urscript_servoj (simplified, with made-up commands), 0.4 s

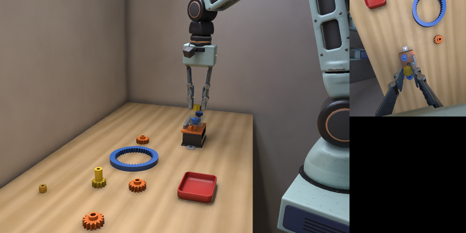R joints -7 11 -19 106 4 64 55, 453 -72 132, 0 0 -100, 93 38 0, 27. Torso joints 275. Base. Camera -37 765 397, 54 -78 -31, -82 -58 3
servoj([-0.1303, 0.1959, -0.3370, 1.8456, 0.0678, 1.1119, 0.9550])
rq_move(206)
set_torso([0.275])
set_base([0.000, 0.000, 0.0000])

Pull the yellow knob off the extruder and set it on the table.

servoj([-0.1021, 0.0712, -0.3647, 2.0619, 0.0255, 1.0166, 0.9113])
rq_move(255)
